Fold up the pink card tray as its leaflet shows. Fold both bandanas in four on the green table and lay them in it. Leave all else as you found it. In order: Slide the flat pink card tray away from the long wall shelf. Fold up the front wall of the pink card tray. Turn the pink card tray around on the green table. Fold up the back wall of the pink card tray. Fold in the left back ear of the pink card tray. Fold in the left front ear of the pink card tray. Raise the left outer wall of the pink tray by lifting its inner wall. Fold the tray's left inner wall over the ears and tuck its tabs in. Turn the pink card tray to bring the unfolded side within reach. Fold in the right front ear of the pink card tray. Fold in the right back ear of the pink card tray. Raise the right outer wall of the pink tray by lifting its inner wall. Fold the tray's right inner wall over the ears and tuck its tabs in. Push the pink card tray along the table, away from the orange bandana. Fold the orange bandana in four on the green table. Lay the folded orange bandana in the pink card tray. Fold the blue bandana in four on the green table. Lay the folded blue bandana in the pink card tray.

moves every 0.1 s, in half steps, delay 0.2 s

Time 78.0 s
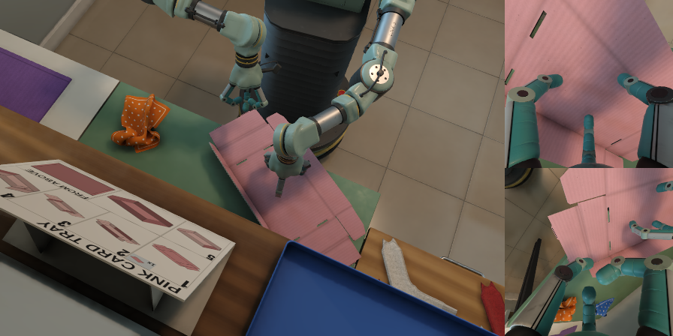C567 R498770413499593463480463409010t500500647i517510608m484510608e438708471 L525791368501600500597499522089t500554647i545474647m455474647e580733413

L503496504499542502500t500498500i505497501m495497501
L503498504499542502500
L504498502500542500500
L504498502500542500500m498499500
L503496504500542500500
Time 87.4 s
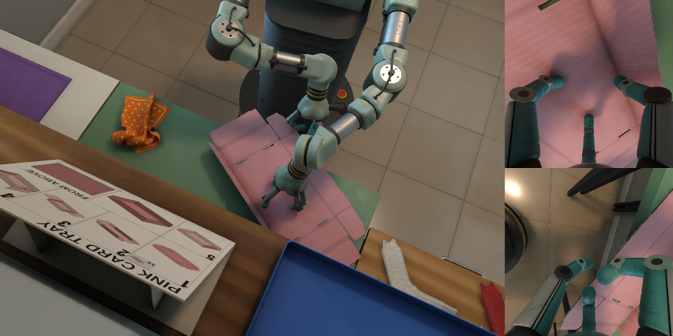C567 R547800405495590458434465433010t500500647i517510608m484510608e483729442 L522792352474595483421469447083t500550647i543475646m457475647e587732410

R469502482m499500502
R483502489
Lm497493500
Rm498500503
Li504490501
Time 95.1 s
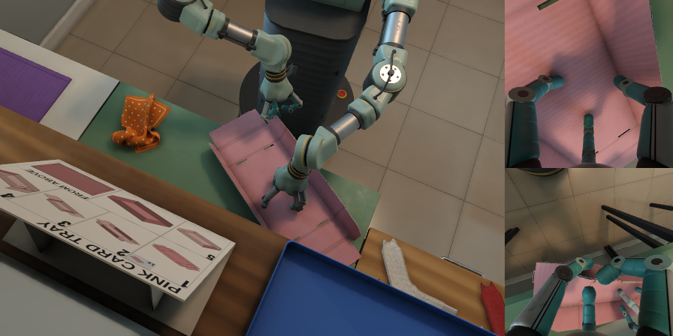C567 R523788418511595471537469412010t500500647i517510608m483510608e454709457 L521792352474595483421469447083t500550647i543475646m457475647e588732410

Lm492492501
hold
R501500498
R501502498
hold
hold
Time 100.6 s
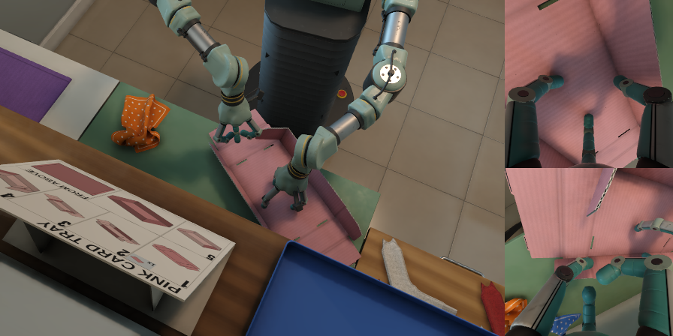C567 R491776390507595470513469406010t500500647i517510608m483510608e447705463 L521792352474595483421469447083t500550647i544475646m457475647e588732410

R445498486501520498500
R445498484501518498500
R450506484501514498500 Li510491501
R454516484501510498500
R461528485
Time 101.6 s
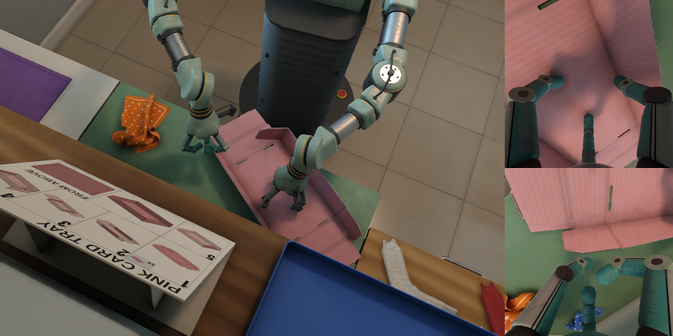C567 R470783384505595470496470405010t500500647i517510608m483510608e443711466 L521792352474595483421469447084t500550647i544475646m457475646e588732410

hold
hold
R516504508
R529508514499500502500
R537506521
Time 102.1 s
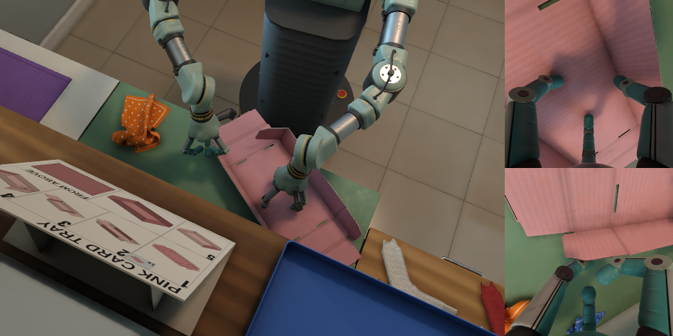C567 R471787384505595470496470405010t500500647i517510608m483510608e443714466 L521792352474595483421469447084t500550647i543475646m457475646e588732410

R537498521t500500499 Lm489492501
R538492519
R539490515
R542490510t500499500
R543490504
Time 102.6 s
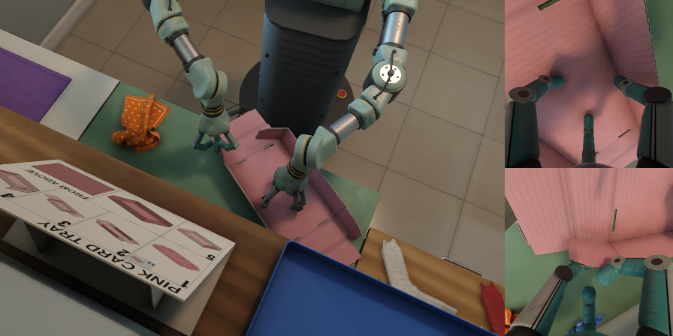C567 R478787389504595469496469405010t500501646i517510608m483510608e442713466 L521792352474595483421469447083t500550647i543475646m457475646e588732410

R543490499
R543490495 Lm488492501
R542492488t500500501
R540494482
R538496479
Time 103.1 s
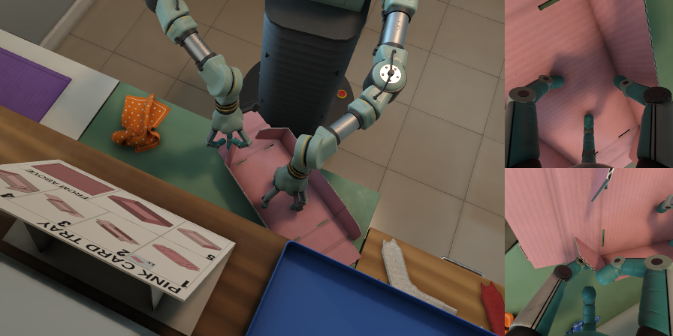C567 R487785389504595469496469405010t500500646i517510608m483510608e446711463 L521792352474595483421469447083t500550647i543475646m457475647e588732410

R535496475 Li510492501
R530496471 Lm488491500
R526498466
R521500463
R517500462t500501499
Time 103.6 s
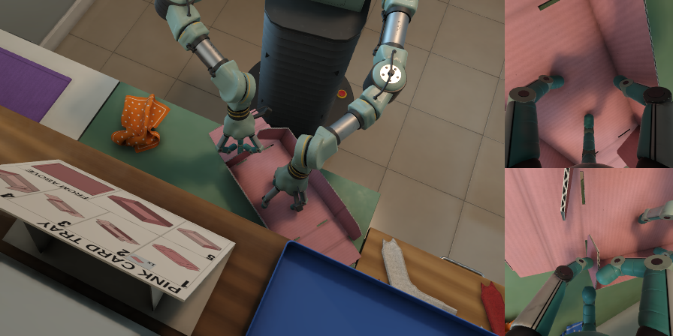C567 R495784384504595469496470405010t500499647i517510608m483510608e452711458 L522792352474595483421469447083t500550647i543475646m457475647e588732410

R513502462498500499500
R507502463
R504504466
R499504470 Li511491502
R497504474
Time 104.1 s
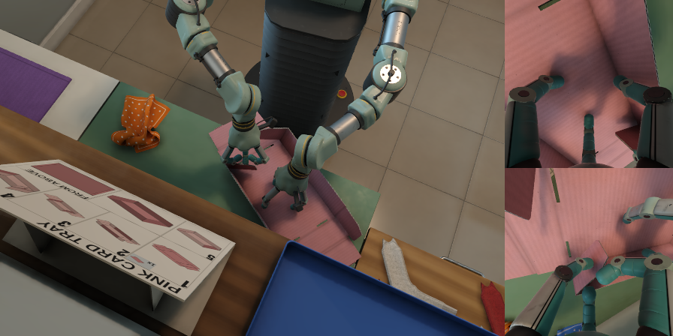C567 R498785375504595469496469405010t500500647i517510608m483510608e459713453 L522792352474595483421469447083t500550647i543475646m457475647e588732410

R497502479
R498500486 Li511491501
R499500493 Lm490492500
hold
Li511491500m492493500
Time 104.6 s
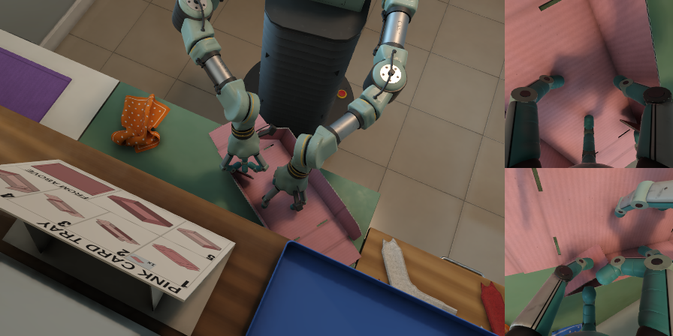C567 R497785371504595469496469405010t500500647i517510608m483510608e463715450 L522792352474595483421469447085t500550647i543475647m454474647e588732410

hold
Li511491500m494494501
Lm496495501
R501498503 Lm497496501
R504490518 Lm498496501
R508480538502500501500 Li510491500m499497502
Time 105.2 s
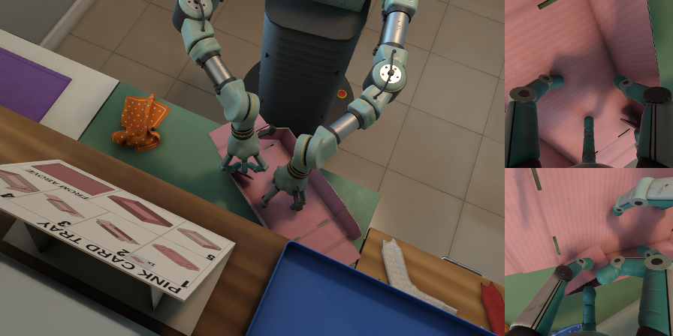C567 R497785371504595469496469405010t500500647i517510608m483510608e463715450 L521792352474595483421469447087t500550647i544475647m452472646e587732410

R509472549
R507470553 Li509491500m500498502
R503472553 Lm500498501
R497472555 Lm501499501
R495472555 Li508490500
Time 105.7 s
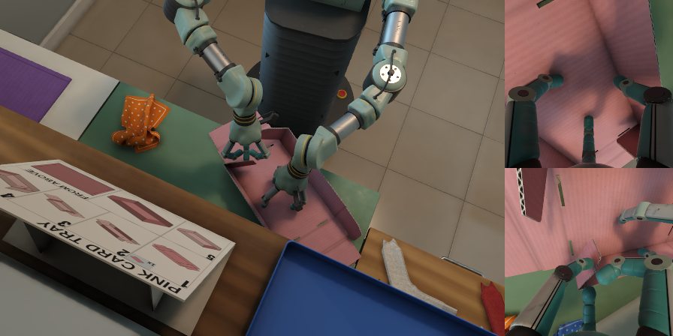C567 R498780380504595469496469405010t500500647i517510608m483510608e458710454 L521792352474595484421469447087t500550647i545475647m453473647e587732410

R493472555503498499500 Li507490500m502499501
R491480554501494498500
R487490556497492496500 Li506490501m503500502
R487498558495490497500 Lm504500502
R486502560495488497500 Li505490501m504501502
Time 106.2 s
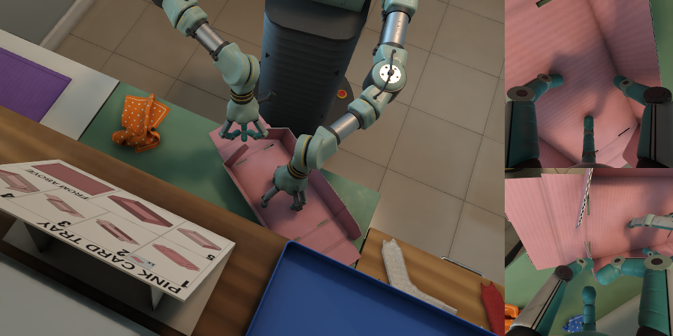C567 R496775392505595469498469405010t500500646i517510608m483510608e450704461 L521792352474595484421469447087t500550647i546475646m454473646e587732410

R484506559496486496500 Lm505501501
R485506557496486496500 Li504490501
R485506557496486496500 Lm506502501
R486506560495486497500 Li503489501
R484506559493486496500 Lm507503501
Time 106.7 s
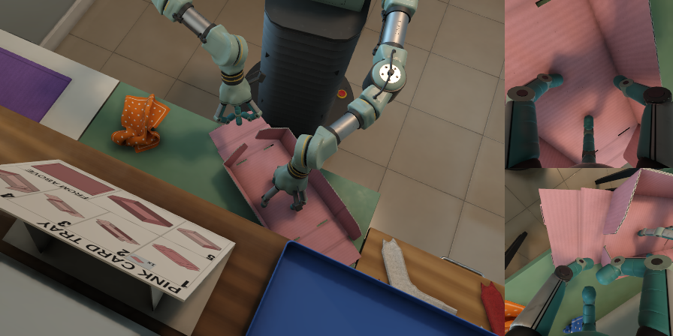C567 R493776406511593465506465407010t500500646i517510608m483510608e438704473 L521792352474595484421469447087t500550647i546475646m454473647e587732410

R484506559493486496500 Li502489501
R485504557496486496500 Lm508503501
R486508555496486496500 Li501489501m508504501
R492520547496488498500 Lm509504501
R497534537 Li500489501
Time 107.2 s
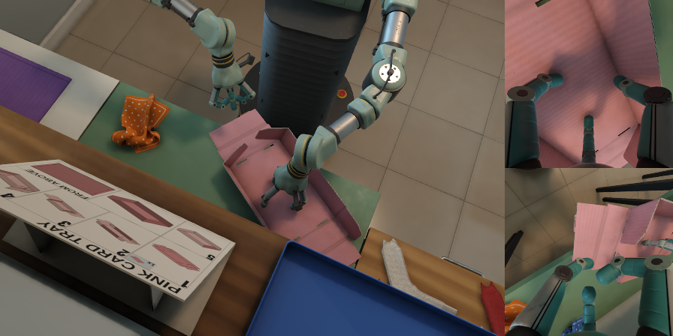C567 R489777420518591462515460410010t500500646i517510608m483510608e428707486 L521792352474595484421469447087t500550647i546475646m454473647e587732410

R504548524 Lm510504501
R506554519 Li499489501m510505501
R507558517501500498500 Lm510504500
R508554515 Li499489501
R506536510
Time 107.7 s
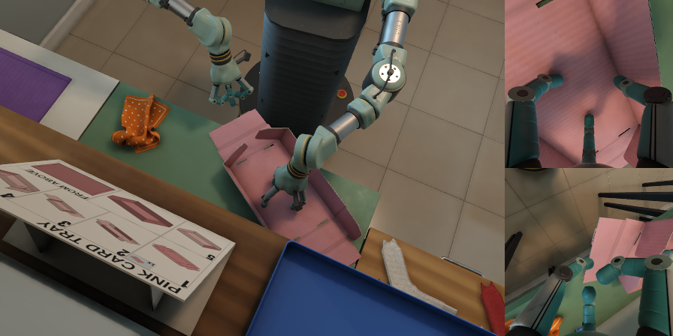C567 R488786427520590462519458411010t500500646i517510608m483510608e424713492 L521792352474595483421469447084t500550647i545475646m457476647e587732410

R504516504 Li499489502m505500501
Lm503499501
Lm502498501
Lm501497501
R501502498 Lm500496501
R502514496 Lm499495501
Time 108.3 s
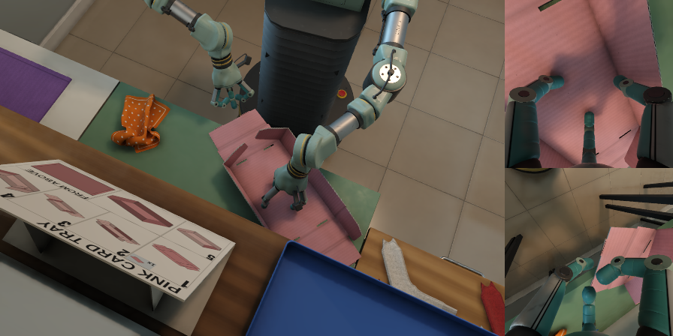C567 R489792429521590462518458411010t500500646i517510608m483510608e424718492 L522792352475595482421469448079t500550647i543475647m462479647e588732410

R505528494499500502500 Li501489501m498495500
R506536492 Lm497494500
R510538489 Lm496494500
R511532483 Lm495493501
R515526479 Li502490502m495493501
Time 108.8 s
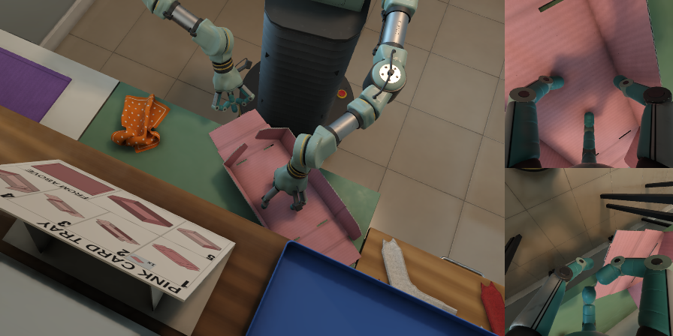C567 R489798428520590462519458411010t500500646i517510608m483510608e424721490 L521792351475595482421469447080t500550647i542474646m461478646e588732410

R519516471 Lm494492501
R523508467 Li503491502m493492501
R525502463 Lm492491501
R523500467
R516498477 Li504491502m491490501
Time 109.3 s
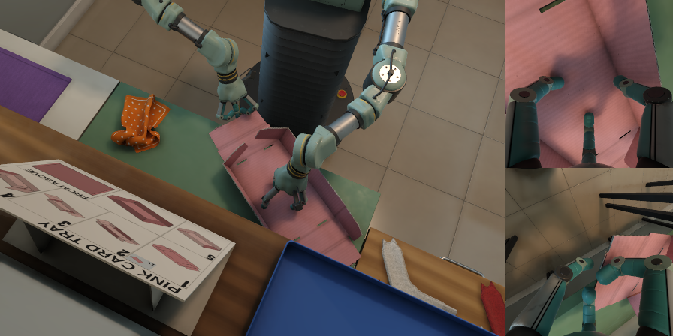C567 R493802422520590462519458411010t500500646i517510608m483510608e428724484 L521792351475595481421469447080t500550647i542474647m460478646e588732410

Lm490489501
Li505491501m490489500
Lm489489500
Li506492501m489489500
hold
R502488501 Li506492501m489490500
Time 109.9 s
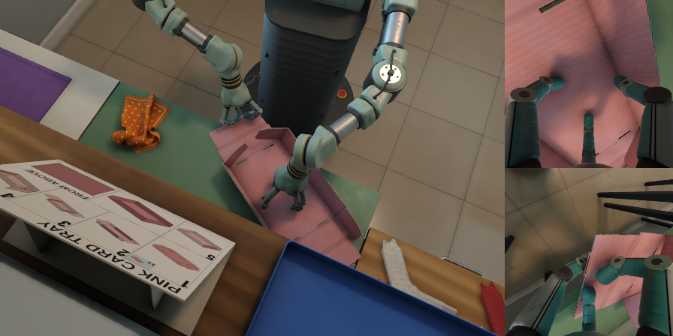C567 R496802418520590461519458411010t500500646i517510608m483510608e431724479 L522792351475595482421469447082t500550647i542474647m458476646e588732410

R501476503 Li506492501
R500464500
R501458498 Li507492501m489490501
R502454492
R502450487
R503450481 Li508492501
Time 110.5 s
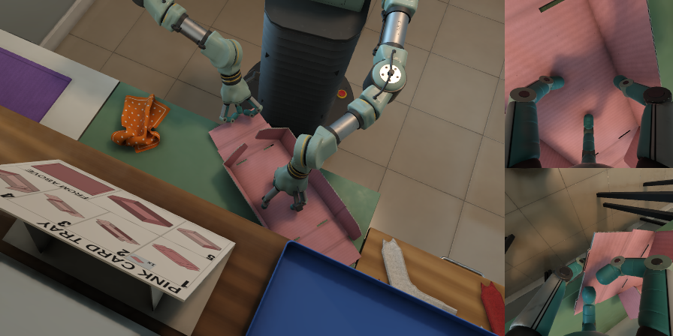C567 R495797419520590461519458411010t500500647i517510608m483510608e430721480 L522792351475595482421469447083t500550647i542474647m458475646e588732410

R504452475
R505456469 Lm488490501
R507462463
R510470458498500499500 Li508493501
R512480454t500503499 Li509493501
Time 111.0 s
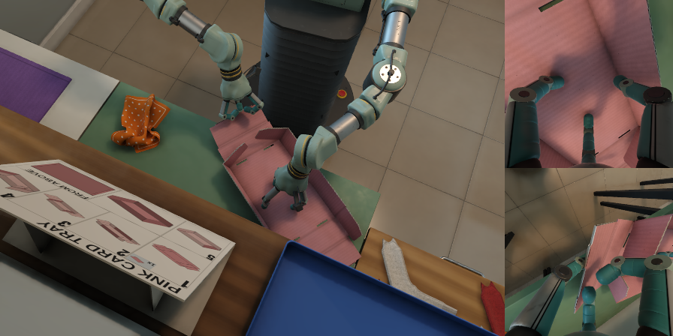C567 R496787415520590462518458411011t500498647i517510608m483510608e431714479 L522792351474595482421469447082t500550647i542475647m458475646e588732410

R512490454
R512496454500500500500 Lm487490501
R509500469t500504498 Lm486490500
Rt500505497m500499500
Rt500506497 Li509492501
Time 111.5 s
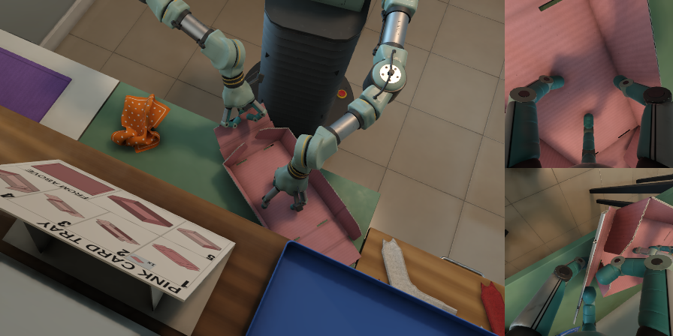C567 R498782404521590461518458411012t500497648i517510608m484510608e436712473 L522792351474595483421469447082t500550647i543475647m458475647e588732410

Rt500506497 Lm485489500
Rt500506497 Li510492501
Rt500506496
R500496500 Lm484489500
R496484509t500506496
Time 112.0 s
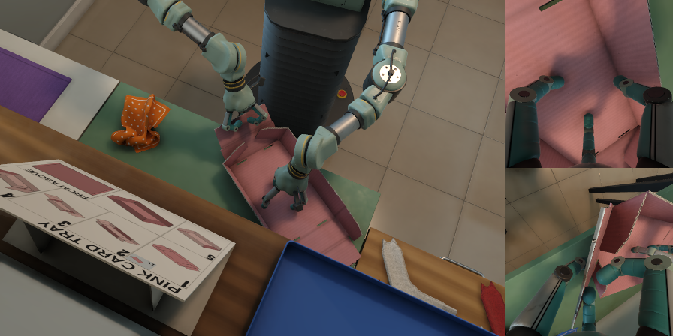C567 R498783403521590461518458411011t500498648i517510608m484510608e437713472 L522792351474595483421469447082t500550647i543475647m458475647e588732410

R489472517t500507496
R486466524
R489466517
R499468497m499499500 Li511492501
R512470477t500507496
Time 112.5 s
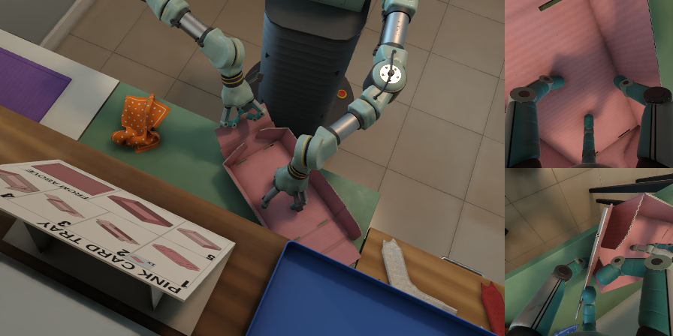C567 R496779405521590461518457411011t500499647i517510608m484510608e435710475 L522792351474595483421469447084t500550647i543475647m456475647e588732410

R521470463
R524472461 Li511492500m487490500
R525478459 Lm488491500
R526482462
R526486462t500502499m501500500 Lm491493500
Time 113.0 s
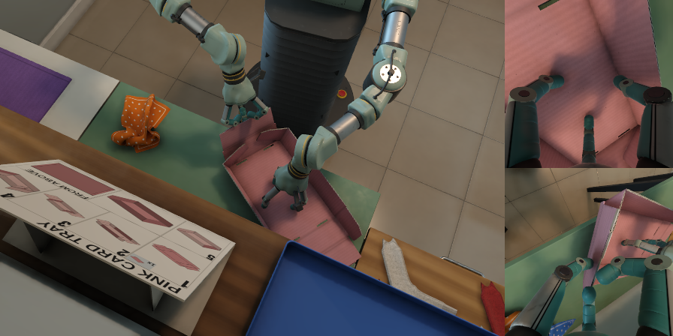C567 R498772402520590461519457411011t500502645i517510608m483509608e437707473 L522792352474595483421469447086t500550647i543475647m454474647e588732410

R522490469 Lm493494500
R515494479t500500501 Lm496495501
R507498490t500499501 Li508492501m498496501
Lm500497501
Rt500499500 Lm501498502
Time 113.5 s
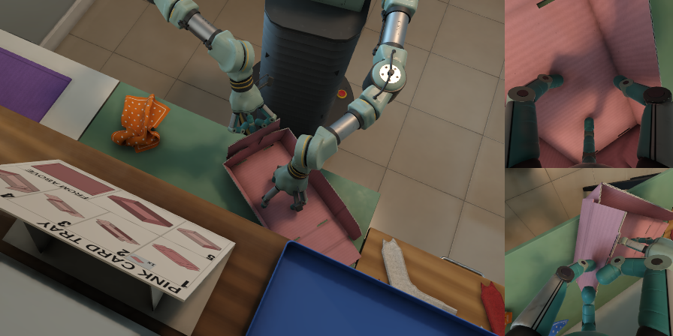C567 R503770394521590461518457411012t500504645i517510608m484509608e443705467 L521792352474595484421469447090t500550647i545475646m449471646e587732410

Rt500498501 Li507491501m503498502
Rt500497501 Lm504499502
L504532500m505499502
R503500495t500498501 Li506491501m506500502
R508500484502500501500 Li505491501m508501501
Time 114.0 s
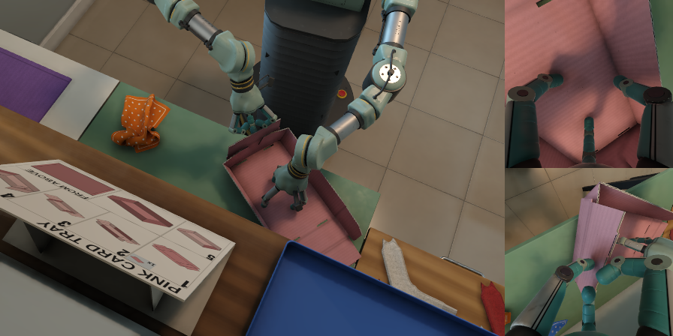C567 R503770394521590461518457411010t500501646i517510608m484509608e443706467 L521792352474595484421469447090t500550647i546476646m450472647e587732410

R516500472t500499501 Lm509501501
R520500465 L505532498i504490501m509502501
R521502463502500501500 Li503490501m510503501
R520508465505498503500 Li502490501m511503501
R520514465506496505500 Li501490501m512504501
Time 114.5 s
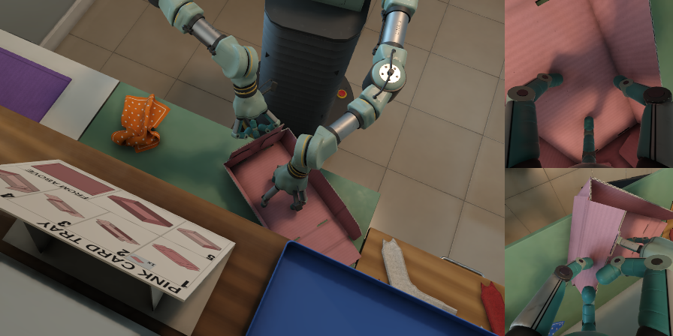C567 R506769389521590462518458411010t500499647i517510608m484509608e447706464 L521792352474595484421469447089t500550647i546476647m451472647e587732410

R517520466508498506500t500501499 Lm513504500
R514524467508498506500t500501499 Li500490501m514505500
R512530472511498505500t500502499 Lm514505500
R510532476509496504500 Li500490501m511502500
R505534480
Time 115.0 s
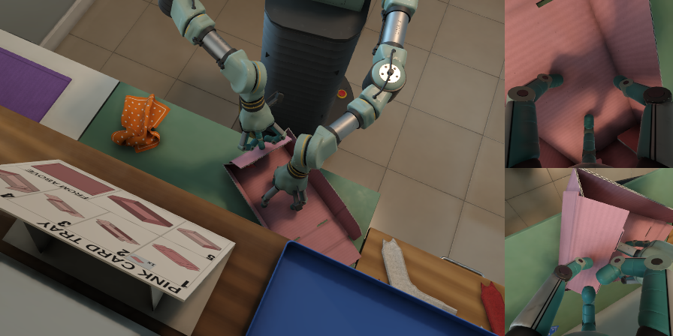C567 R509773383518593467522464409010t500499647i517510608m484509608e455707457 L521792352474595483421469447083t500550647i545475646m458476646e587732410

R503530486 Li500490501m505499500
R500522491 Lm503498500
Lm501498500
Rt500496503 Lm499497501
Rt500495503 L504532502m498496501
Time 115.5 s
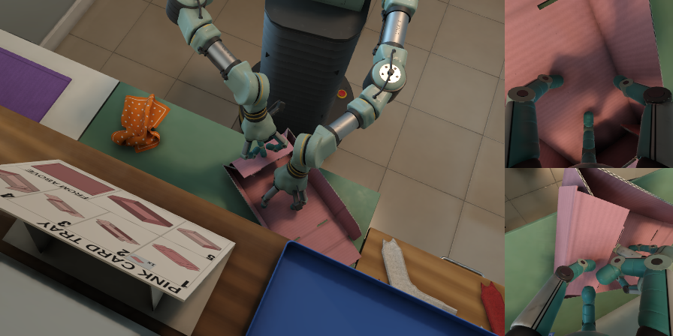C567 R510777380517594470523467409012t500504644i517510608m484509608e460710453 L521793352475595482421469448079t500550647i544475646m463478646e587732410

Rt500494504 Lm496496501
Rt500493504 Li500489502m495495502
Rt500493505 Lm494495502
R498506499t500492505 Lm493494502
R494488508t500491505 Lm492493501
R486476520499502502500t500491505 Lm491493501
R478470536495504497500 Lm491492501
R474476547489506495500t500493503 Li503490502m491492501
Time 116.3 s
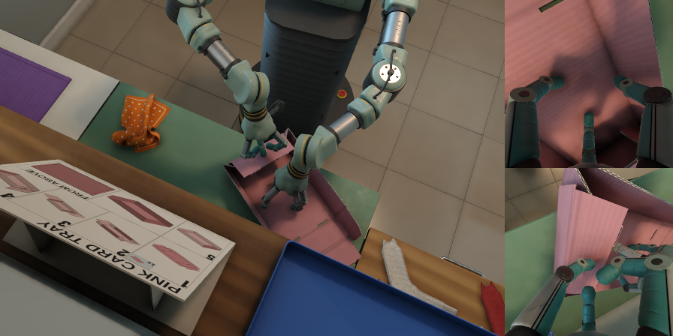C567 R510775381517594470523467409010t500500647i517510608m484509608e458708454 L522792351475595482421469447080t500550647i541474646m461477646e587732410

R471482553487506491500t500496502 L503532508i504490502m490492501
R471488553488504492500 Li505490502
R471492553t500500501 Li505490501m489491500
R472494551499502497500t500501500 Li506491501m488491501
R473494549503504499500t500503498
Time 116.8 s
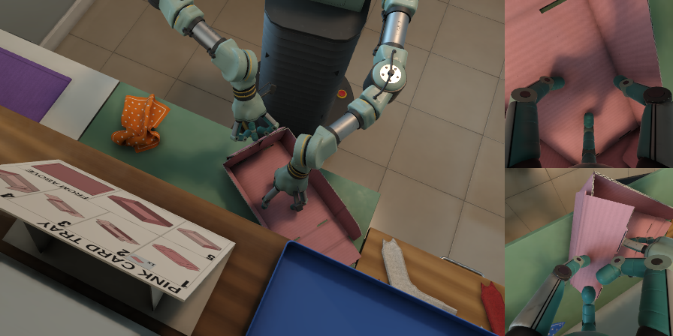C567 R504771391520590462518458411014t500494650i517510608m484509608e447706463 L522792351475595482421469447080t500550647i541474647m460477646e588732410

R471488548505508498500t500504497 Li506491501m488491501
R472480546506514496500t500505497 Li507491501
R475472541510522494500 Lm487490501
R480464535513526493500 Lm486490500
R484458528514530489500 L504532506i507491501
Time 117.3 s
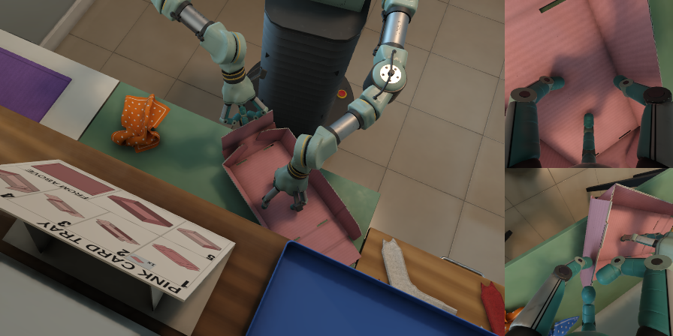C567 R497769402519591463512460409011t500498647i517510608m484509608e438705473 L522792351475595482421469447081t500550647i542474647m459476646e588732410

R489454521514534489500 Li508491501m486490500
R492458516513530488500 Lm486490500
R496472507508520493500
Li508491501
hold
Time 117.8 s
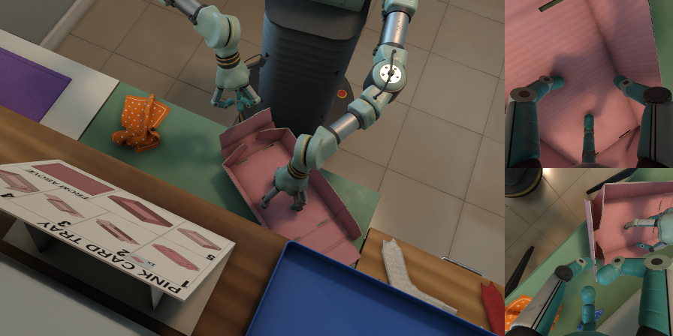C567 R493760408519593467487469406010t500500647i517510608m484509608e435700478 L522792351474595482421469447083t500550647i542475647m456475646e588732410

Li509491501
Lm491492501
Rt500498500i500500502m499501502
Rt500482506i505503517m494504517 Lm493493501
Rt500459508i524514535m476514535 Li508491500m495494501
Rt500438504i545526536m455526536 Lm496495501
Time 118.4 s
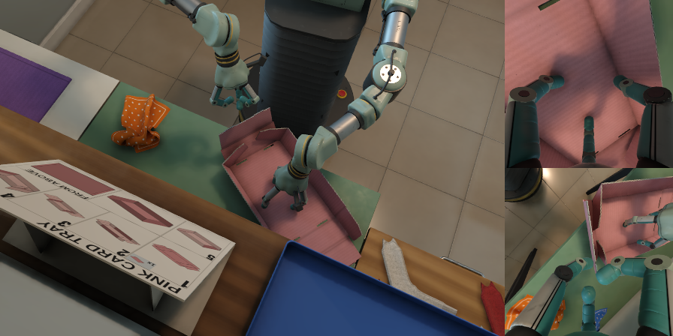C567 R493759408519593468485470406010t500499647i517510608m484509608e435699478 L522792352474595483421469447087t500550647i543475647m452473646e588732410

Rt500436495i548528522m452528522 Lm497495502
Rt500456492 Lm498496502
Rt500477493i516509499m484509499 Lm498496502
Lm499496502
Li507490501m499497502
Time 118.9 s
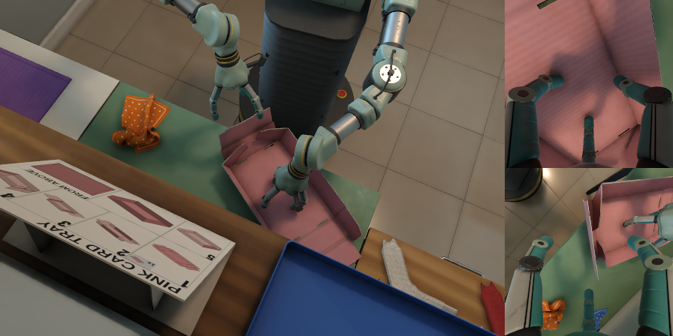C567 R493759408519593468485470406134t500426650i566538648m434538648e435699478 L522792352474595484421469447087t500550647i544475646m453473647e587732410

R502500501503504499500t500507500i494496500m506497500 Lm500497502
R502500501504514496500t500514500i489494500m510494500 Li506490501m500497501
R501498498506526492500t500512500 Lm501498501
R501498498505532489500t500509499i492495499m508495499
R500498500506536487500t500505499i491495499m509495499 Li505490501m502499501
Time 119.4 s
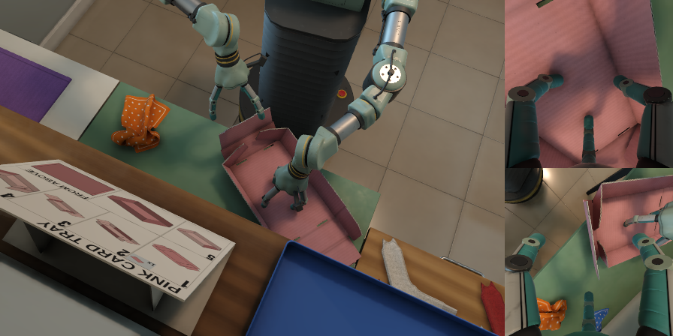C567 R493759408519593468482472406134t500425647i565538647m435538647e435699478 L521792352473595484421469447087t500550647i545475646m454473647e587732410

R499500502508536488500t500504500i491494500m509495500
R499500502509536487500t500505500i490494500m510494500 Li504489501m503499501
R499500502508536488500t500506500i489494500m511494500 Lm503500501
R499500502508536488500t500508500i490494500m510494500 Lm504500501
R498500504508536488500t500508500i490494500m510494500 Li503489501
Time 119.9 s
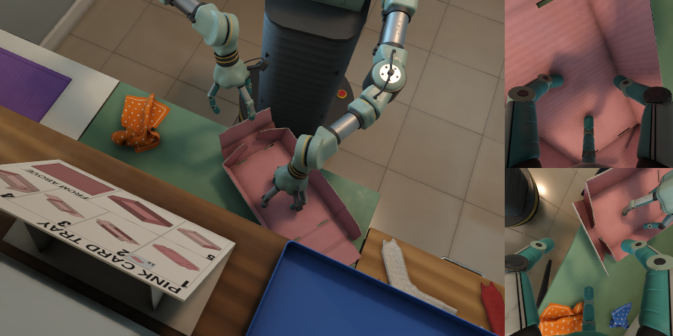C567 R493759408518593468454480413106t500436647i552530647m448530647e435700479 L521792352474595484421469447087t500550647i545475646m454473647e587732410

R498500504508534488500t500508500i496498500m504498500 Lm505501501
R498498504508534488500t500508500i496498500m504498500e496502504 Lm506501501
R498498504508536488500t500508500i497499500m503498500 Li502489501m506502501
R497498505508536488500t500504500i499499500m501499500 Lm507502501
R497500505508536488500t500504500i491494499m510494499
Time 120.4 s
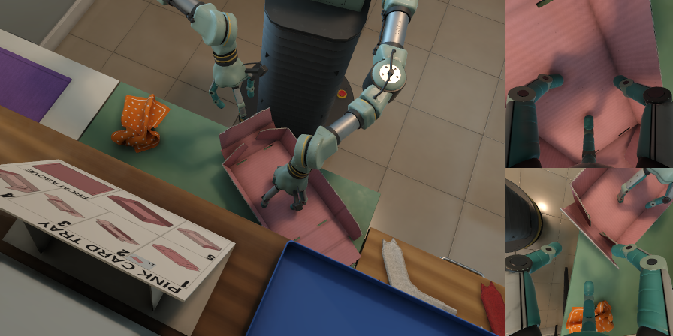C567 R492759409519593469431490429081t500448647i541523647m459524647e434701479 L521792352474595484421469447087t500550647i545475646m454473647e587732410

R497500505506536487500t500501500i499499500m501499500 Li501489501m508503501
R497502505506536487500t500506499i493496499m507496499
R496504504508536488500t500503500i503502500m497502500 Lm509503501
R496508504508534488500 Li500488501
R497510505508534488500 Lm510504501
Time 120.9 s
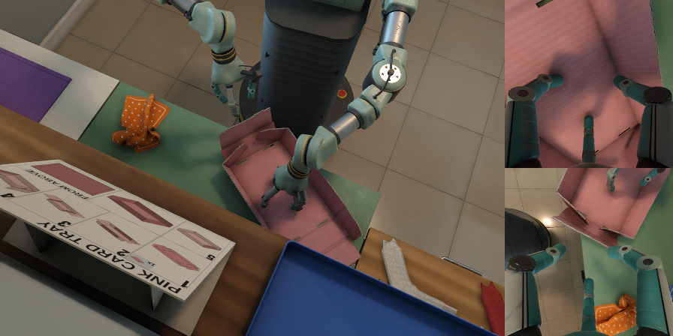C567 R491759411519593469413502451069t500454647i535520646m465520646e433702481 L521792352474595484421469447087t500550647i545475647m454473647e587732410

R497512505508536488500 Lm510504500
R497514505508536488500 Li499488501m511504500
R497516505508536488500
R496518507508536488500
R496518507508536488500e496510504
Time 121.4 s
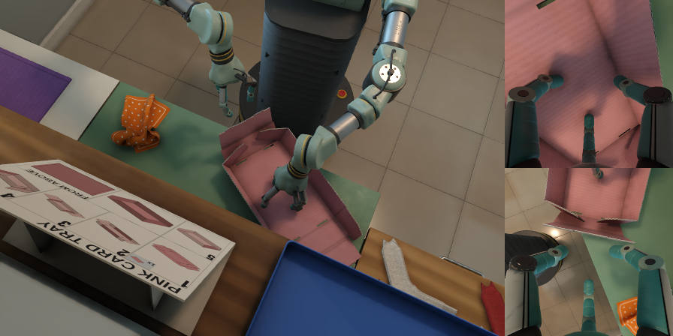C567 R490762412519593470403513478071t500456647i538522646m463522646e431705482 L521792352474595483421469448083t500550647i544475646m458476646e587732410

R496518507508536488500 Li500489501m503499501
R497518505507534490500
R497520505507534490500 Lm501498501
R497520505508536488500 Lm499497501
R497520505508536488500
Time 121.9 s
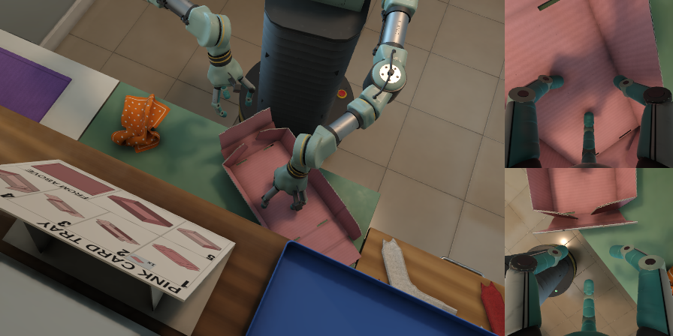C567 R488766414519594470403522507071t500456647i538522646m463522646e430708483 L521792352475595482421469448080t500550647i543475646m462478646e588732410

R497520505508536488500 Lm498496501
R498520504508536488500 Lm497496501
R498518504508536488500 Lm496495501
R498516504507536490500 Lm495495501
R498516504507536490500 Li501490502m495494501
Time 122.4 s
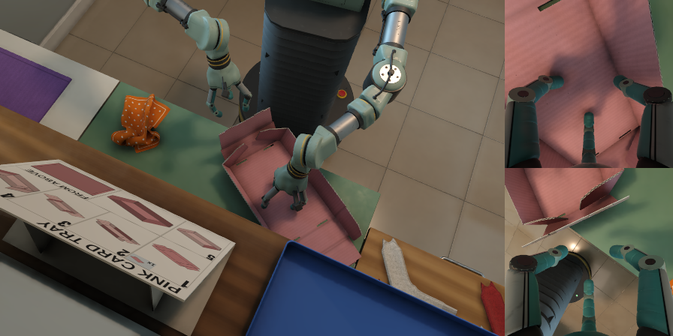C567 R487771416519594471411529536071t500456647i538522646m463522646e429712484 L521792352475595482421469448080t500550647i543474646m461478646e588732410

R499514502507536490500 Lm494494501
R499512502508536488500 Li502490502m493493501
R499510502508536488500
R499508502508536488500 Li503490502m492492501
R500504500507536490500
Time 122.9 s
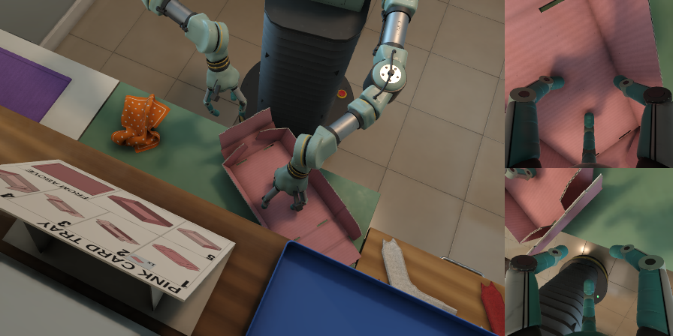C567 R487774416519594471428533561071t500456647i538522646m463522646e428715484 L522792351475595482421469447080t500550647i542475646m460478646e588732410

R502502501507530490500 Li504490502m491491501
R503500499504518496500
Li505490502m490490501
R503500499500502500500 Li506490501
Lm489490501
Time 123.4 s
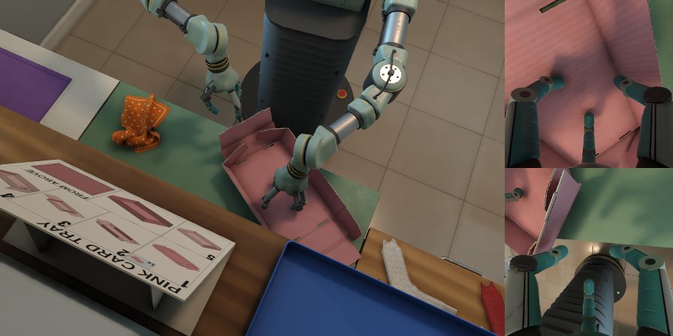C567 R486776417519594471448534578071t500456647i538522646m463522646e428718485 L522792351475595482421469447080t500550647i541474647m459477646e588732410

hold
R505500494 Li507491501m489490500
R513508478 Lm489490500
R524510461 Lm489490500
R531500451 Li507491500
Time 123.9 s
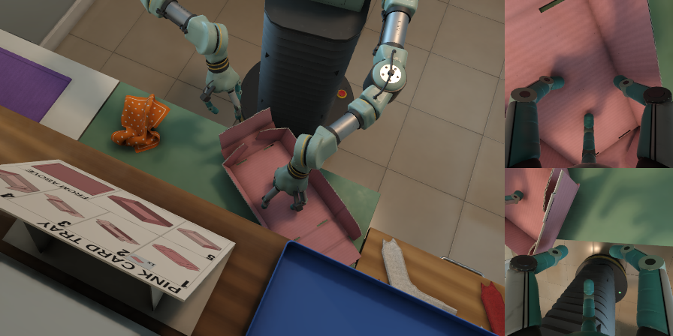C567 R486776417519594471449535579071t500456647i538522646m463522646e428718484 L522792351474595482421469447082t500550647i542474647m458476647e588732410

R536488446 Lm489490500
R539480441 Li508491500
R539482439
R540488437500502500500
R541494440t500499500 Li508491501
